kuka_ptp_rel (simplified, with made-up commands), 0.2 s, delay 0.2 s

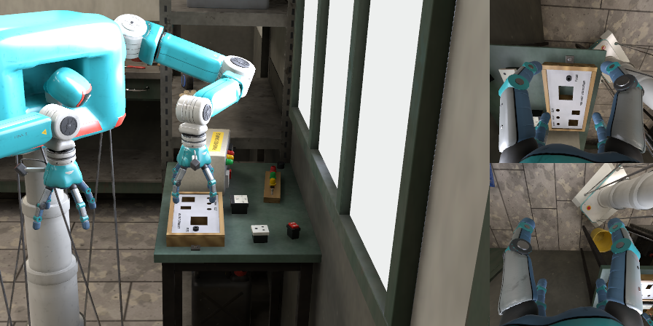R joints 59 45 -68 126 71 -93 -1, 321 -152 178, 0 0 -100, 0 100 0, 126, tips 0 -73 123, 72 0 123, 0 72 123, -72 0 123. L joints 57 47 -67 112 -110 88 -14, 388 181 151, 0 0 -100, 3 -100 0, 110, tips 0 62 123, 62 0 123, 0 -62 123, -62 0 123. Torso joints 617. Base. Camera 1472 -914 815, -60 72 -35, 76 65 3

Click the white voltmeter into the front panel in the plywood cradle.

L: PTP_REL {A1 -1.37, A2 4.20, A3 1.08, A4 1.21, A5 0.98, A6 -1.07, A7 -1.59}
L: GRIP(86.6)
L: SET_thumb({thumb_x 0.0, thumb_y -4.1, thumb_z 0.0})
L: SET_index({index_x -5.7, index_y 0.0, index_z 0.1})
L: SET_middle({middle_x 0.0, middle_y 5.6, middle_z 0.1})
L: SET_ring({ring_x 5.7, ring_y 0.0, ring_z 0.1})
